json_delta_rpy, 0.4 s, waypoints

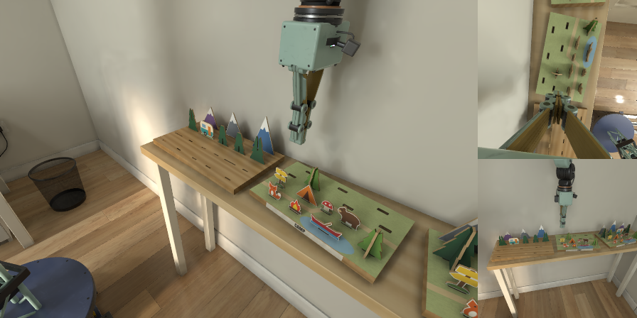R 874 314 917, -1 0 -100, -54 -84 0, 0. Camera 844 -232 1184, -18 82 -54, 98 21 0

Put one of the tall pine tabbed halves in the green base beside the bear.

{"arm": {"position": {"x": -97.9, "y": 64.5, "z": -14.9}, "rotation": {"roll": -0.3, "pitch": -0.5, "yaw": 1.0}, "grip": 0.09}}
